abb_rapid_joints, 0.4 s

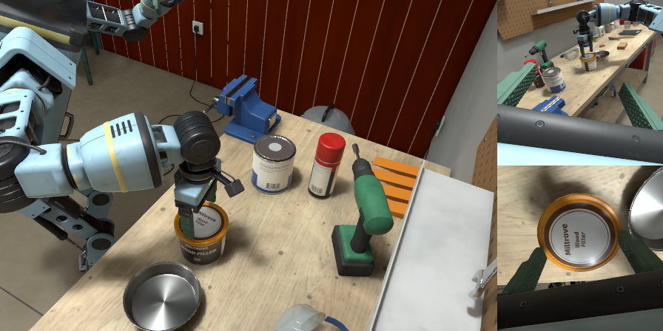R joints 62 98 -33 99 -82 94 41, 369 -586 1017, 1 2 -100, -60 -80 -2, 95. L joints 78 30 -24 114 -66 64 -50, 436 49 1221, -7 -100 -7, -91 9 -40, 110. Torso joints 426. Camera 275 -1130 1658, 25 70 -67, 96 -29 5
T_ROB_R: MoveAbsJ [62.3,98.0,-32.8,98.6,-81.8,93.6,41.5], vmax, fine, tool0;
T_ROB_R: g_MoveTo 95.0;
T_ROB_L: MoveAbsJ [77.8,29.9,-24.0,114.0,-66.3,63.8,-49.9], vmax, fine, tool0;
T_ROB_L: g_MoveTo 110.0;
Set_torso [426.3];

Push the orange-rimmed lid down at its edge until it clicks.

T_ROB_R: MoveAbsJ [61.7,98.3,-34.2,98.8,-81.8,91.6,41.3], vmax, fine, tool0;
